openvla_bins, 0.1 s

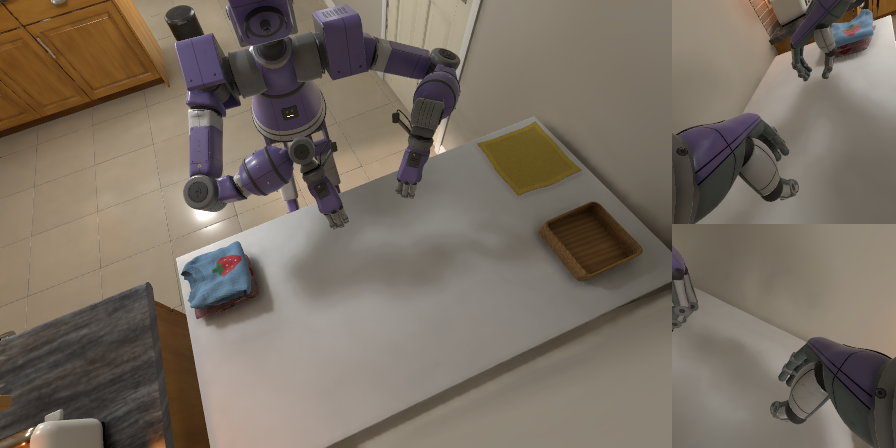R 14 -27 973, 29 48 83, 32 76 -56, 31, tips 15 24 124, 21 70 125, 4 70 126, -12 70 121. L 208 -120 985, 15 35 92, 36 -89 28, 37, tips 15 -21 124, 21 -73 125, 4 -73 125, -13 -74 122. Base. Camera 1833, -9 -47 -88

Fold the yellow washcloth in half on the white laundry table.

128 128 128 128 128 128 84 128 128 128 128 128 128 128 128 128 128 128 128 128 128 128 128 128 128 100 128 128 128 128 128 128 128 128 128 128 128 128 131 135 131
